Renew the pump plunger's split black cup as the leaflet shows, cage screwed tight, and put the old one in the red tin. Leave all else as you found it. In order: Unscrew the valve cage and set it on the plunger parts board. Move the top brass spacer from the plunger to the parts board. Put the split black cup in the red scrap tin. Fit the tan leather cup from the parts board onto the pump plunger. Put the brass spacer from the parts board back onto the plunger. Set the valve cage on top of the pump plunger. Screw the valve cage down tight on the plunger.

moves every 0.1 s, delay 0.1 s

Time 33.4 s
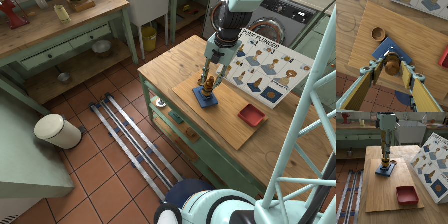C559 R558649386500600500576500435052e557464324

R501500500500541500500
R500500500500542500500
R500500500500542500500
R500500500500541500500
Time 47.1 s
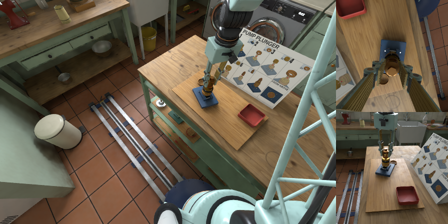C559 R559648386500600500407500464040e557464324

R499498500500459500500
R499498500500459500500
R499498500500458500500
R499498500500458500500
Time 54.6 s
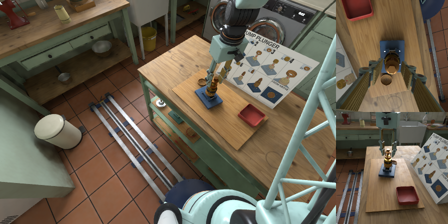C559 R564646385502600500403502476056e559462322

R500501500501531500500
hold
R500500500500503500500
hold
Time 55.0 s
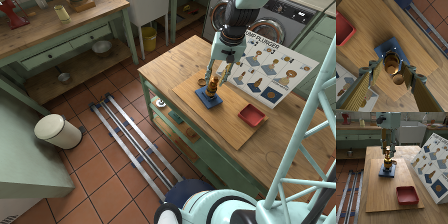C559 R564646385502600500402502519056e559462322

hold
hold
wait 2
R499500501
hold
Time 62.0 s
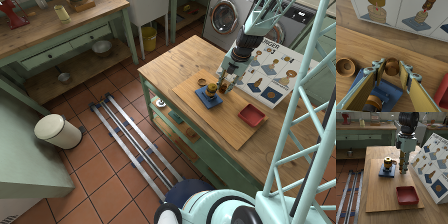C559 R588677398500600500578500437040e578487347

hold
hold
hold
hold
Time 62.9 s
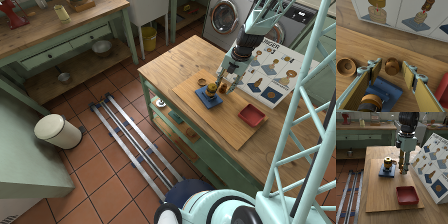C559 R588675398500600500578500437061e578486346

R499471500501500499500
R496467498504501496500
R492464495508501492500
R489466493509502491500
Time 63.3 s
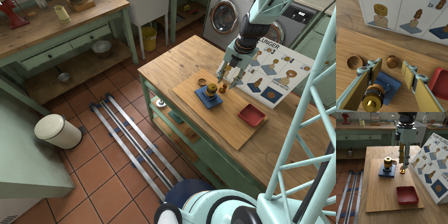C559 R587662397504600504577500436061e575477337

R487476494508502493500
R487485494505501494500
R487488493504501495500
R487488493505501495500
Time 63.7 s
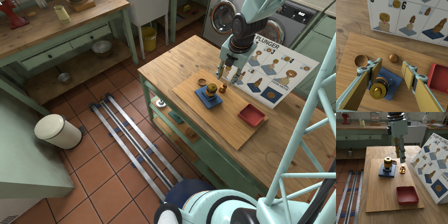C559 R582652395514598515576499435061e566466327

R487488493505501495503
R486491493504501495500
R487493493504501496500
R487495493504501496500
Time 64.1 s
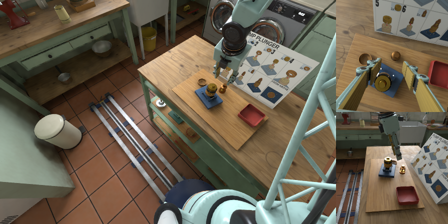C559 R576648392521595523575499434064e558462321

R487495491504501496500
R485495492504501496500
R486496492505501496500
R486499492505501495500
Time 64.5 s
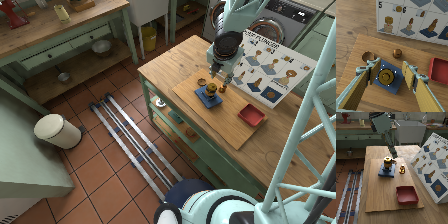C559 R571645389526592528574499433064e551459318

R485504492505501495500
R485508492506501495500
R488508494505501496500
R493504496
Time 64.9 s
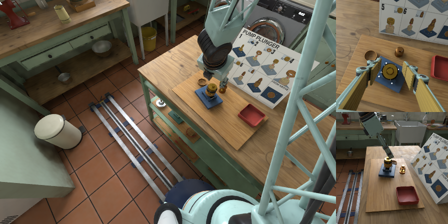C559 R565647385533587536573500432064e543460318

R498501499
hold
R501500500500500500500
hold
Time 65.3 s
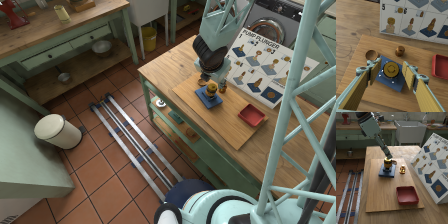C559 R564647385534587537573500432064e540461320

hold
hold
R500506500
R500512500
R500516500
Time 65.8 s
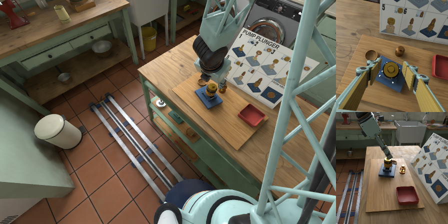C559 R564648385534586537573500432064e540462321

R500513500
R499508500
hold
hold
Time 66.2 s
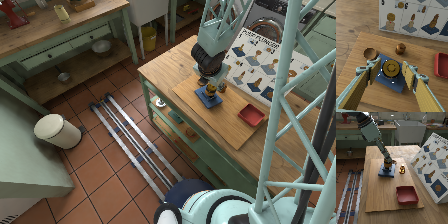C559 R564654385535586537573500432064e539466326

R500499500500500500470
hold
R500500500
hold
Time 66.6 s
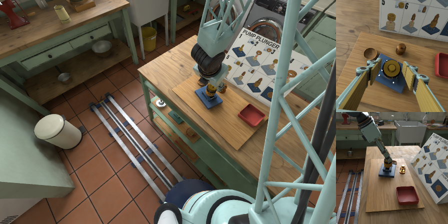C559 R564654385535586537573500432063e539466326

hold
hold
hold
hold
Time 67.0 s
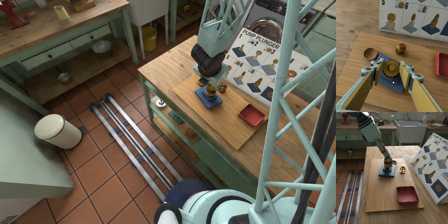C559 R564654385534586537573500432047e539466326

R500488500
R500476500
R500468500
R499470501
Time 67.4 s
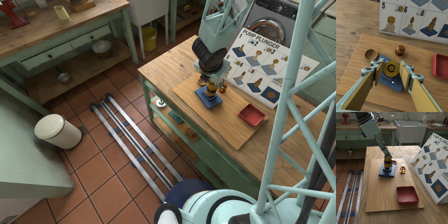C559 R563647385534586537573500432047e540463321

R493476501
R484485502
R473501505
R465517507
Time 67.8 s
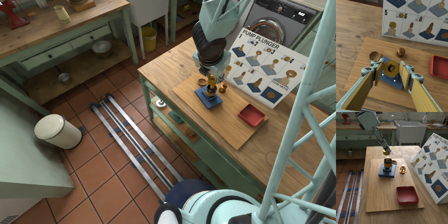C559 R559639385534587537573500432047e539456312

R462527507
R463530507
R465533506
R468535505
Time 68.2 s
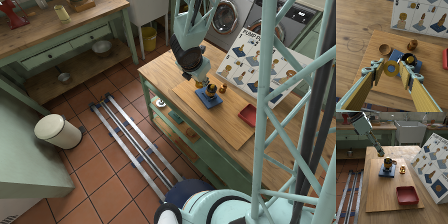C559 R544651388536586536573499431047e526465321

R471537505
R474536505
R481534503
R488529502
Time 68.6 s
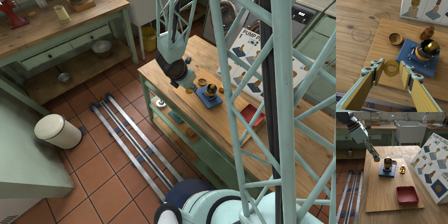C559 R533665390536586536573499431047e514477332

R495521501
R499515500
R500507499500500501500
hold
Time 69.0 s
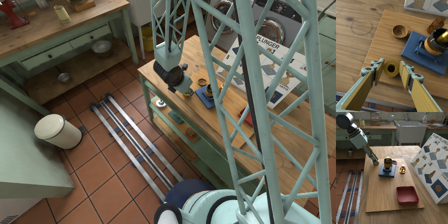C559 R530675391535586537573500432047e509486339

hold
hold
R501501500499500500517
hold
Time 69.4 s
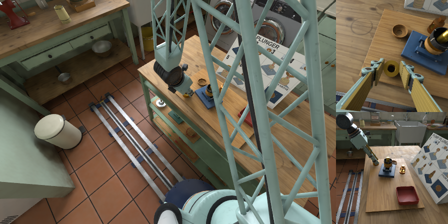C559 R530675390535586537573500431047e509486339

R501501500500500500500
R500501500
hold
hold
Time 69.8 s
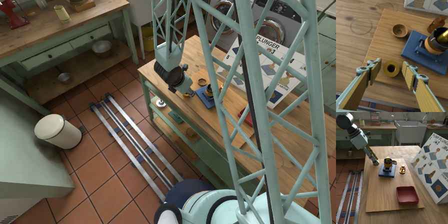C559 R530676390535586536573500431064e509486340

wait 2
R500491500
R501480500
R506465499
R513456498
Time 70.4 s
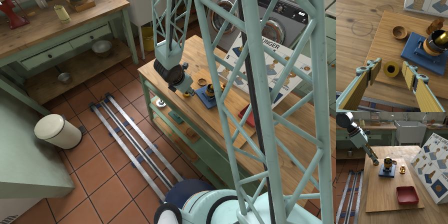C559 R530672390535586537573500431064e510483337

R524454496
R532457494499500500514
R540464493
R544470492
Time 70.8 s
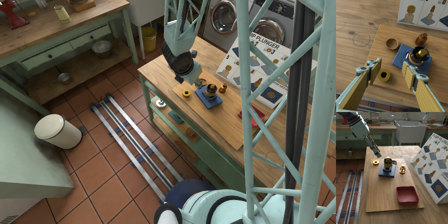C559 R537656389534587537573500432064e522468324

R548483492500501499500
R548495492
R536511494
R520522496
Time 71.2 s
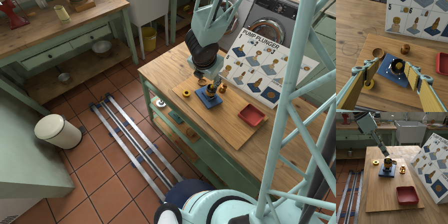C559 R558645386533587536573501432078e537460317

R507518499
R501508499
hold
hold
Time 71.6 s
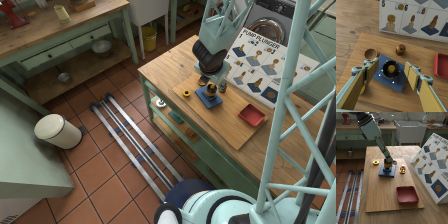C559 R564651385534587536573500432078e540464323

hold
hold
R501506500
R501513500
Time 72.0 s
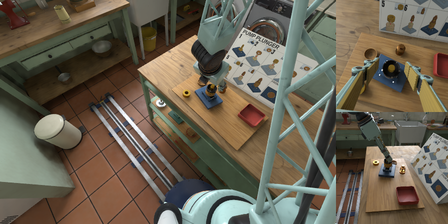C559 R563651385535587536573500431078e539464323

R500516500
R500514500
R500507500
R500503500
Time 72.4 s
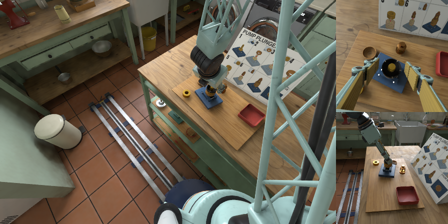C559 R564657385535586536573500431078e538468328

hold
R500500500500500500467
hold
hold
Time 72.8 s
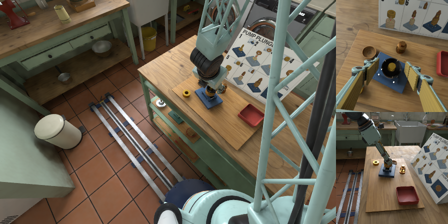C559 R564657385535586536573500431078e538469329

hold
hold
hold
hold
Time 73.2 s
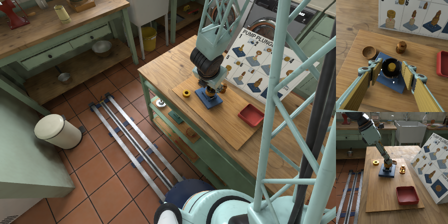C559 R564657385535587536573500431058e538469329

hold
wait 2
R500487500
R500474500
R500466499
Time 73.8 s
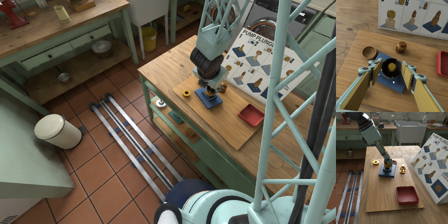C559 R564656384535587536573500431057e539468327

R502469500
R511479494500504500500
R523490487500509500500
R535502480500513499500
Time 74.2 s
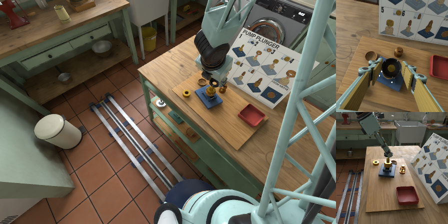C559 R565643384535587536571500430057e542459316

R543508474500515499500
R547513472500517499500
R549516471499518499500
R548519472499518498500
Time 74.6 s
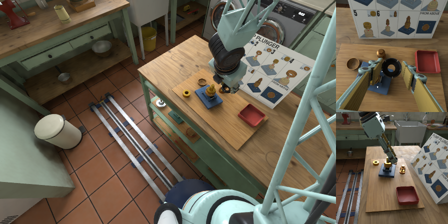C559 R582646374540587529556501417057e550459317

R547520472499518498500
R546521472499518498500
R546522472499518498500
R544523474499517498500
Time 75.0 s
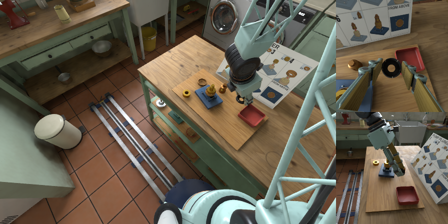C559 R602654362546587517533501406057e561464325

R540524477499516499500
R530523482500513499500
R520520488500510498500
R509512494
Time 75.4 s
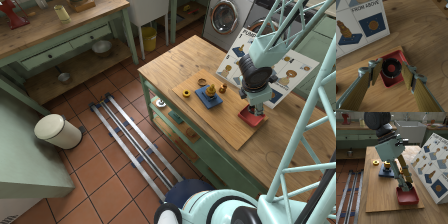C559 R618664353549587506512500401057e574473333

hold
hold
R500500500
R501502500
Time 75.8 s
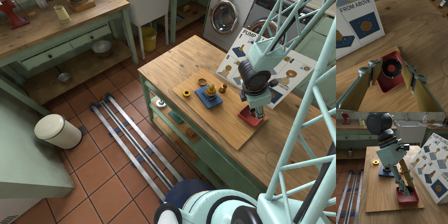C559 R621667351551586504507500400057e576476337

R500510500
R499519500
R499524500
R499522500
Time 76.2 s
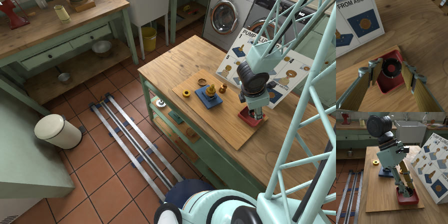C559 R621671351550586504507500400057e576480341

R499513500
R500505500
hold
R500500500500500501500
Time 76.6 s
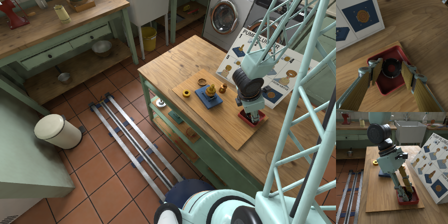C559 R620677351551586504507500400057e577486346

hold
hold
R500500500500500500510
R500500500500500500508
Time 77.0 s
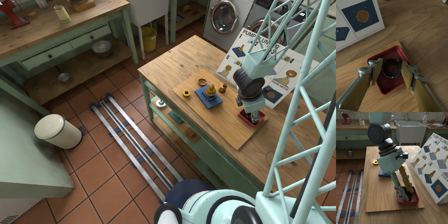C559 R620677351550586504507500400057e577486346

hold
hold
hold
hold
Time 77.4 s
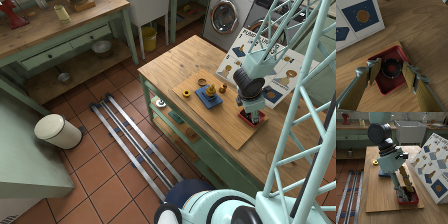C559 R620677351550586504507500400065e577486346

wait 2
R500493500
R500485500
R500478499
R498477502500499500500
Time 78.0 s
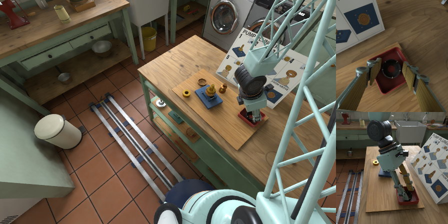C559 R620673351550586504508500400065e577483343

R489477512499493500500
R478478523499486500500
R471482530499483500500
R468486533499482501512
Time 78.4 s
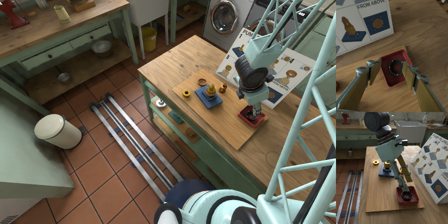C559 R614663357549587510521499402065e572474335

R467490535500482501500
R468491535500481502500
R467493535500481502500
R467493535500481502500
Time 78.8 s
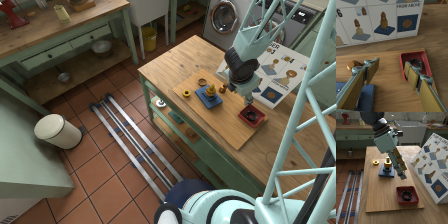C559 R600659371544587520546498411077e562470331

R466495536500481502500
R466496536500481502500
R467497535500481502500
R466498536501481503500
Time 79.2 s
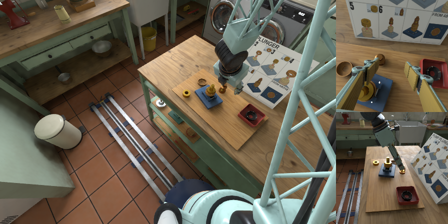C559 R586657386537588530567497426077e556469330

R467500536501481503500
R467503536500481503500
R466505536500481502500
R467508535501481502500
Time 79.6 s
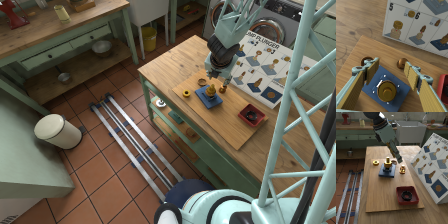C559 R572658400527589537584497446077e552470332

R469515534501481503500
R472521530500481503500
R480525522500483503500
R488524513501486503500
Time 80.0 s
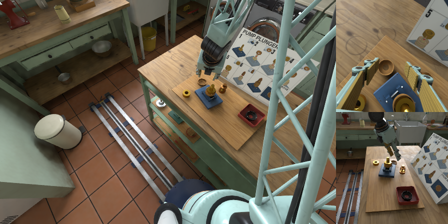C559 R560665413515590541595497470077e549476338

R495516506
hold
R500500500501499501500
hold
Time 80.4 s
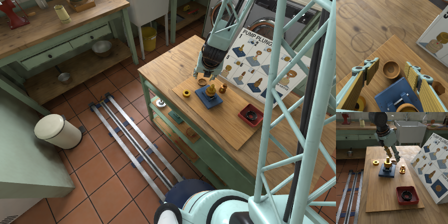C559 R558670415510590543598499479077e551482344

R500502500
R500507500
R501515501
R501519501
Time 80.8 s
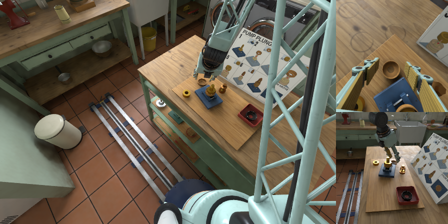C559 R558672415509590543598500480077e551482345

R500516501
R500509500
hold
hold
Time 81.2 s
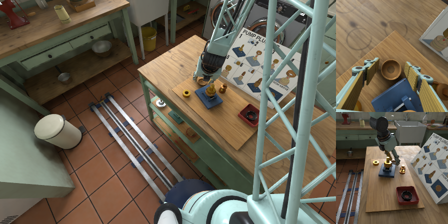C559 R558678415509590543598500480077e551488350

R500500500500500500468
hold
hold
hold
